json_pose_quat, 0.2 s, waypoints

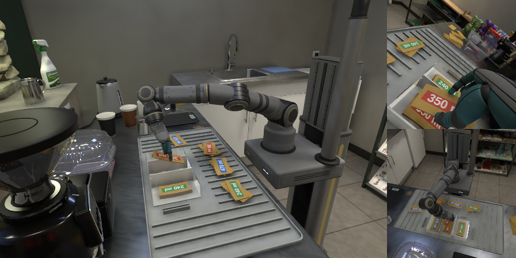R 556 111 101, -17 -1 -99, -2 100 -1, 25, tips 13 13 104, 13 65 105, 5 37 56. Base. Camera 632 835 509, -20 -89 -40, -97 24 -3
{"arm": {"position": [0.556, 0.111, 0.101], "rotation": [0.085, 0.009, -0.996, 0.006], "gripper": 0.025, "thumb": [0.013, 0.013, 0.104], "index": [0.013, 0.065, 0.105], "middle": [0.005, 0.037, 0.056]}, "base": [0.000, 0.000, 0.000]}

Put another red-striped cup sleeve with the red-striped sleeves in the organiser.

{"arm": {"position": [0.552, 0.112, 0.072], "rotation": [0.086, 0.006, -0.996, 0.002], "gripper": 0.010, "thumb": [0.013, 0.018, 0.104], "index": [0.013, 0.061, 0.105]}}
